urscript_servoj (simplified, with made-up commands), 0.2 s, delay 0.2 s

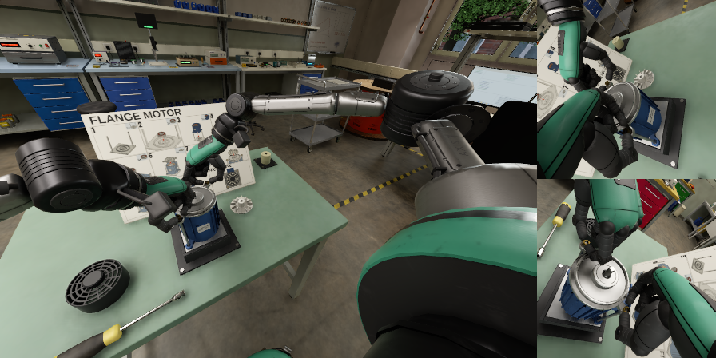R joints -59 130 62 96 128 -49 -42, 523 -133 160, -1 -1 -100, 29 96 -1, 4, tips 18 33 107, 18 61 108, 6 43 73, -10 40 64, -22 40 57. L joints 85 34 -75 117 64 -70 32, 437 -43 161, 1 1 -100, -63 77 0, 4, tips 17 -32 106, 18 -60 107, 6 -44 71, -10 -40 63, -21 -39 56. Torso joints 230. Base. Head -33 32. Camera 136 -49 491, 62 -47 -63, -55 -83 8
right: servoj([-1.0364, 2.2718, 1.0881, 1.6779, 2.2314, -0.8637, -0.7392])
right: rq_move(243)
right: set_thumb([0.018, 0.033, 0.107])
right: set_index([0.018, 0.061, 0.108])
right: set_middle([0.006, 0.043, 0.073])
right: set_ring([-0.010, 0.040, 0.064])
right: set_little([-0.022, 0.040, 0.057])
left: servoj([1.4810, 0.5910, -1.3136, 2.0493, 1.1114, -1.2184, 0.5629])
left: rq_move(244)
left: set_thumb([0.017, -0.032, 0.106])
left: set_index([0.018, -0.060, 0.107])
left: set_middle([0.006, -0.044, 0.071])
left: set_ring([-0.010, -0.040, 0.063])
left: set_little([-0.021, -0.039, 0.056])
set_torso([0.230])
set_base([0.000, 0.000, 0.0000])
set_head([-0.5836, 0.5653])

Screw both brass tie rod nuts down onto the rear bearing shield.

right: servoj([-1.1826, 2.5367, 1.1867, 1.2401, 2.4975, -1.4270, -1.6277])
right: rq_move(253)
right: set_thumb([0.018, 0.037, 0.107])
right: set_index([0.018, 0.057, 0.108])
right: set_middle([0.006, 0.043, 0.074])
right: set_ring([-0.010, 0.040, 0.066])
right: set_little([-0.021, 0.039, 0.060])
left: servoj([1.5010, 0.3738, -1.3747, 2.0536, 0.7863, -1.7468, 1.4735])
left: rq_move(250)
left: set_thumb([0.018, -0.036, 0.106])
left: set_index([0.018, -0.058, 0.108])
left: set_middle([0.006, -0.044, 0.074])
left: set_ring([-0.010, -0.040, 0.066])
left: set_little([-0.021, -0.039, 0.060])
set_base([0.000, 0.000, 0.0003])
